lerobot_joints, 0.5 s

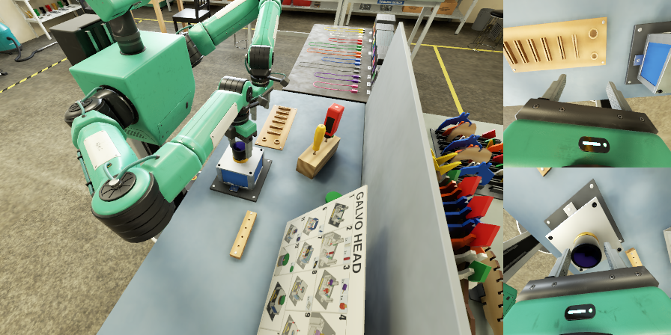R joints 101 35 -90 123 -79 90 -158, 439 -92 138, 0 0 -100, 91 -41 0, 65. L joints 120 39 -113 127 -72 74 65, 434 137 131, 0 0 -100, -26 -96 0, 80. Torso joints 567. Base. Camera 669 -586 666, -24 61 -75, 94 33 -3
{"right_j1.pos": 101.4, "right_j2.pos": 34.6, "right_j3.pos": -90.3, "right_j4.pos": 123.0, "right_j5.pos": -79.1, "right_j6.pos": 90.2, "right_j7.pos": -157.6, "right_grip.pos": 59, "left_j1.pos": 120.4, "left_j2.pos": 39.1, "left_j3.pos": -112.7, "left_j4.pos": 126.6, "left_j5.pos": -72.4, "left_j6.pos": 74.3, "left_j7.pos": 65.3, "left_grip.pos": 72, "t1.pos": 566.9, "forward.pos": 0.0, "left.pos": 0.0, "turn_left.pos": 0.0}

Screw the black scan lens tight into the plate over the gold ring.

{"right_j1.pos": 101.2, "right_j2.pos": 34.8, "right_j3.pos": -90.3, "right_j4.pos": 123.1, "right_j5.pos": -79.2, "right_j6.pos": 90.0, "right_j7.pos": -157.8, "right_grip.pos": 23, "left_j1.pos": 120.4, "left_j2.pos": 39.1, "left_j3.pos": -112.7, "left_j4.pos": 126.6, "left_j5.pos": -72.4, "left_j6.pos": 74.3, "left_j7.pos": 65.2, "left_grip.pos": 72, "t1.pos": 567.0, "forward.pos": 0.0, "left.pos": 0.0, "turn_left.pos": 0.0}
